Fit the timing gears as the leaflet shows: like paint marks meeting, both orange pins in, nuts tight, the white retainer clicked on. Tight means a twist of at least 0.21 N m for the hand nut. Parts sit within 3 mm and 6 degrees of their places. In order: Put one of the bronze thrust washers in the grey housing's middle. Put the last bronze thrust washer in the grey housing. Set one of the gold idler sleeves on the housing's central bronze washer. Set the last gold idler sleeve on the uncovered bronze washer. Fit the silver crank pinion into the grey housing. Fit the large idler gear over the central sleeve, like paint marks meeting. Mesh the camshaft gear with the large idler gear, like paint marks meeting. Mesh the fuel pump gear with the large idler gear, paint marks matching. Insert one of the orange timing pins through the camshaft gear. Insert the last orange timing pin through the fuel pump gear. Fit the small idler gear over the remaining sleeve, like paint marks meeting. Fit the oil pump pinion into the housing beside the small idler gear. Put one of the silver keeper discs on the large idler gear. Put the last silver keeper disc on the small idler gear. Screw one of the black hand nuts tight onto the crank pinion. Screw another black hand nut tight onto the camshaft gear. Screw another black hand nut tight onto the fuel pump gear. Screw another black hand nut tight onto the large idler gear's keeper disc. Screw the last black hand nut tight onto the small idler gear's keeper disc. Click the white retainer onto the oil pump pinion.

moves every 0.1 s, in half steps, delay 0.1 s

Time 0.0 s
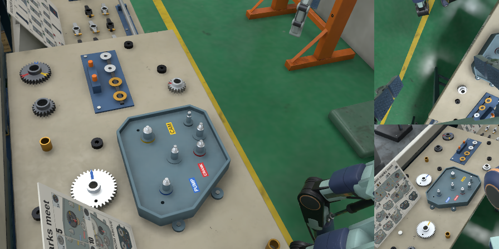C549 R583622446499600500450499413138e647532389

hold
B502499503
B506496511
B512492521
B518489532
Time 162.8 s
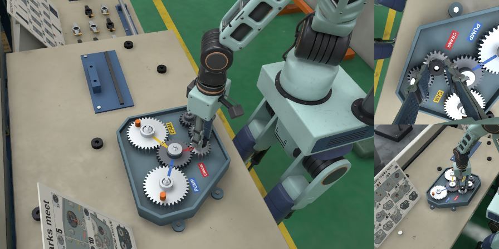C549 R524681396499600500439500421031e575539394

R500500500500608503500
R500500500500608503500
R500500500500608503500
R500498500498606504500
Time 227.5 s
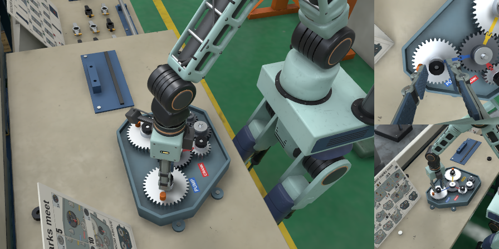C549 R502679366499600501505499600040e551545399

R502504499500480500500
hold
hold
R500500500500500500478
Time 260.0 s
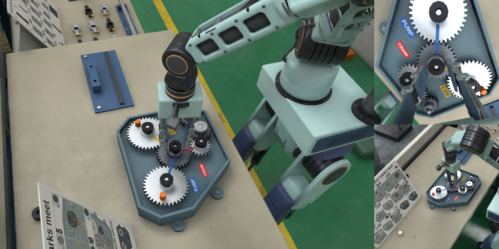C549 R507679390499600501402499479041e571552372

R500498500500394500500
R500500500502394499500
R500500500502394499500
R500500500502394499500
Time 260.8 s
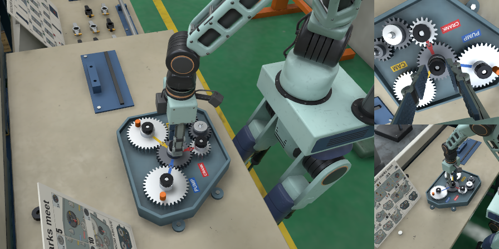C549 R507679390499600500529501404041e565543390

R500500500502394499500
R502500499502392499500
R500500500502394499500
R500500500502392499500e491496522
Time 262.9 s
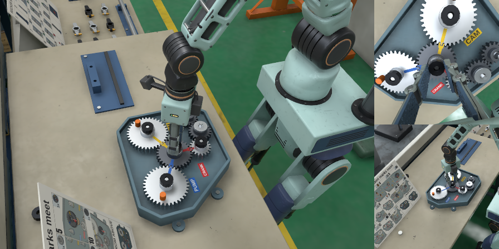C549 R506679390499600501520499598032e557540408

hold
hold
hold
R501500502498546501500
R501500502498590501500
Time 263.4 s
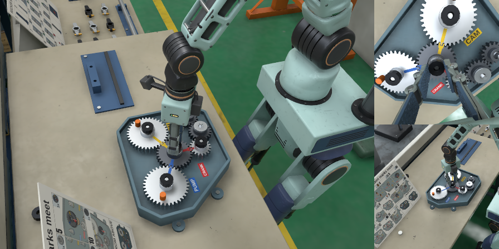C549 R506679390499600501521499598031e557540408

R501500502498606501500e511502475
R500500500498608501500
R500500500498606501500
R501500502500608503500
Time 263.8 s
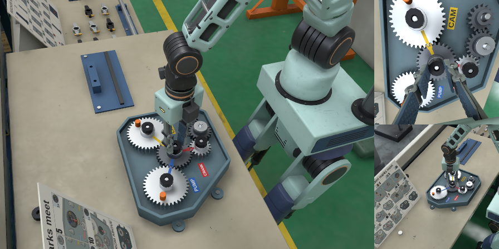C549 R506679390499600501581500558031e559540403

R501500502500608503500
R500500503500606503500
R500500503500608503500
R500500503500608503500e516504471
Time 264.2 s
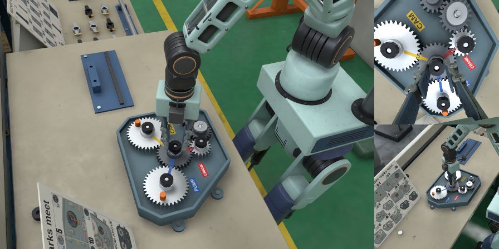C549 R507679390500600501598500481031e561541399

R498500501501606504500
R498500501501606504500
R498500501500606503500
R500500503501606502500
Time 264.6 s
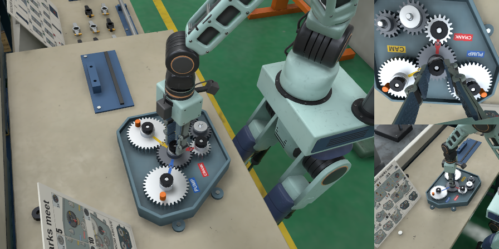C549 R507679390499600500553500415031e563542393

R500500503501606502500e518512460
R500500503500608503500
R500500503501608502500
R500500503501608502500
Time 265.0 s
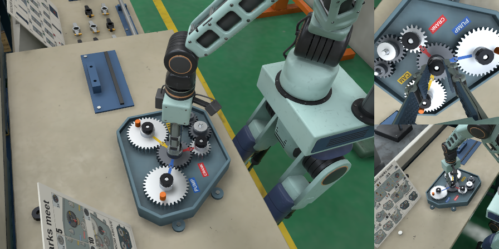C549 R507679390499600500475500403031e566544386

R500500503501608502500e520522453
R500500503500606503500
R498500504500608503500
R498500504500608503500e520532450
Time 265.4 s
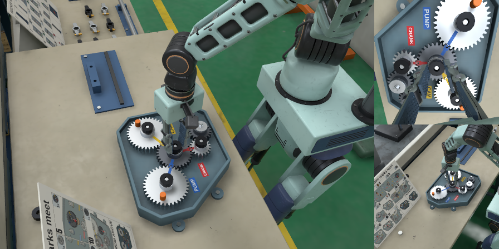C549 R507680390499600500413500452031e569549377

R500500503500606503500
R500500503502606503500
R500500503502606503500
R500500503501606504500
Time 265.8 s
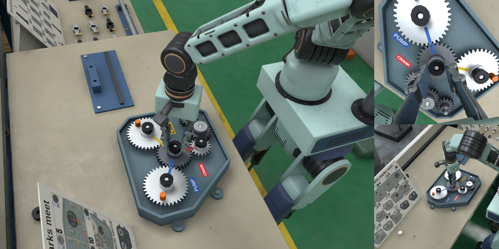C549 R507680390500600500405500531031e573556367

R500500503501608504500e518542454
R500500503501600502500
R500498503501562502500
R500498503501522502515
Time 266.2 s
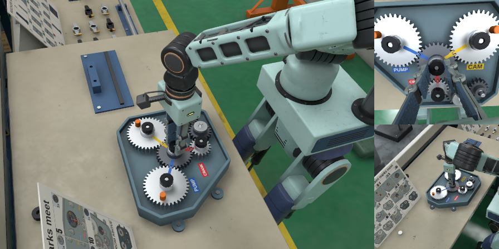C549 R507680390499600500455500589031e575564358

R500498503503504500509
hold
hold
hold
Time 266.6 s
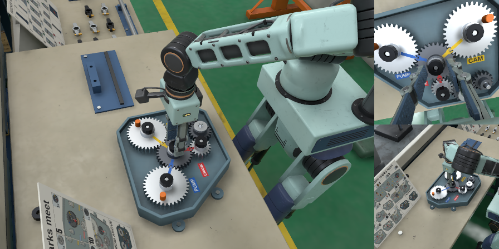C549 R506679390499600501464499593047e576565357

hold
hold
hold
R500500500500492500500
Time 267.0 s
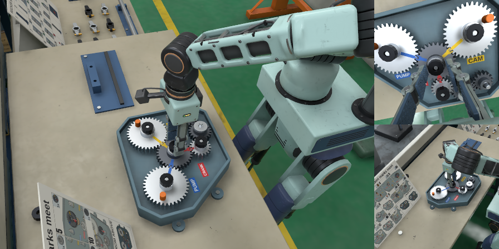C549 R507679390499600501464499593040e576566357

R500500500500454500500
R500502500500414500500e491470529
R500500500502396499500
R500500500502392499500
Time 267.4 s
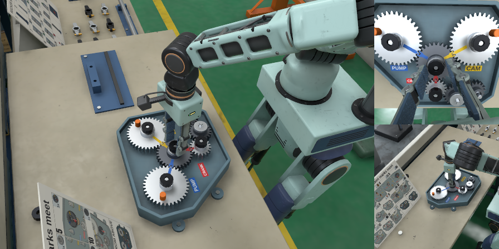C549 R506680390498600500435499576040e575562360

R500498500500390497500
R500500500502392499500
R500500500502392499500e486470542
R500500500502392499500
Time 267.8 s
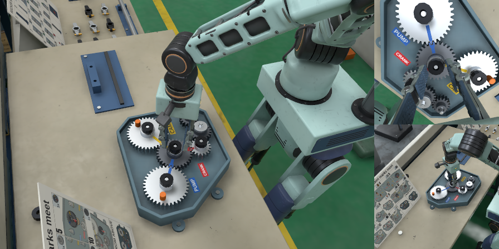C549 R506680390499600501400499504040e572553370

R500500500502392499500
R500500500500392497500
R500498500500394497500e484480539
R500498500502394499500
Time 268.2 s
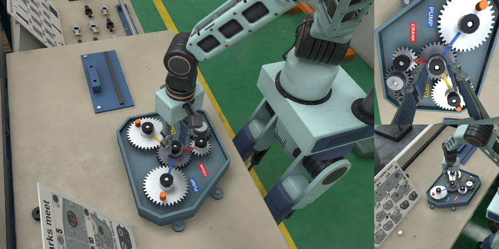C549 R507680390499600501430500428040e568547380

R502500499502392499500
R500500500500392497500
R498500501500394497500e486488532
R500500500500394500500
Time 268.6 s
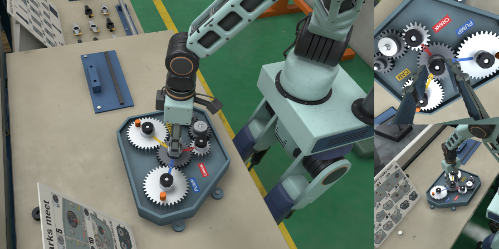C549 R506680390499600501504501400040e565544389

R502500499500390500500
R500500500502392499500
R500500500502394499500
R500500500502392499500e491496522
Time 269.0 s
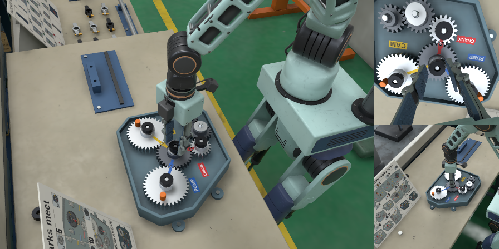C549 R507680390498600501576502435040e562541396

R500500500502394499500
R502500499500394497500
R500500500500392497500
R500500500502392499500
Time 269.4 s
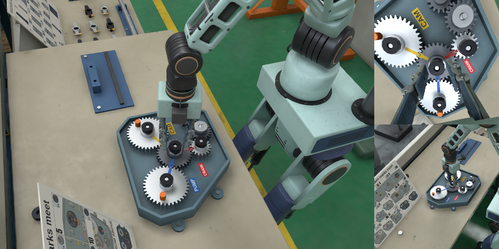C549 R507680390499600501599501511040e560540401

R500500500500394500500
R500500500500392500500e493498518
R500500500502392499500
R502500499502400499500
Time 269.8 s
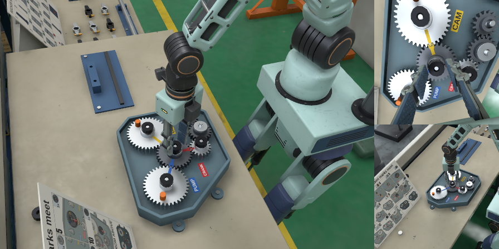C549 R506680390498600500559501581040e558540406

R500500500500438500500
hold
hold
hold
